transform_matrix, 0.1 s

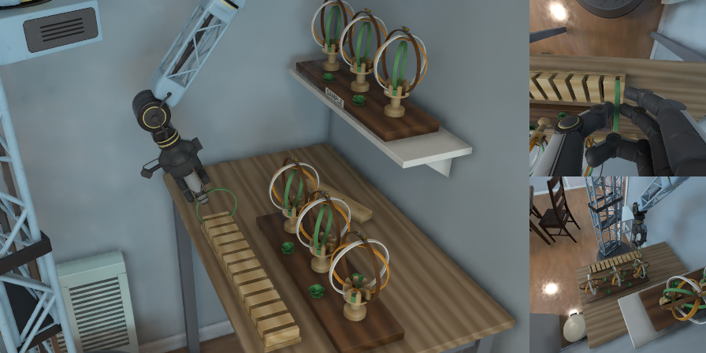R 411 -74 126, 34 -16 -93, 40 92 -1, 5, tips 0 -17 176, 30 18 178, 0 12 177, -30 -25 119. Base. Camera -367 -1114 949, 60 61 -51, 71 -70 0
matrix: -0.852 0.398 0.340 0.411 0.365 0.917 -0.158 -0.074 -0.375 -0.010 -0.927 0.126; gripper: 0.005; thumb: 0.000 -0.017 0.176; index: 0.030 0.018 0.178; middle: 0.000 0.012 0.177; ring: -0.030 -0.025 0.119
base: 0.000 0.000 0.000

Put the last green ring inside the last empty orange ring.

matrix: -0.852 0.398 0.340 0.411 0.365 0.917 -0.158 -0.074 -0.375 -0.010 -0.927 0.131; gripper: 0.000; thumb: 0.000 -0.010 0.174; index: 0.030 0.018 0.179; middle: 0.000 0.003 0.174
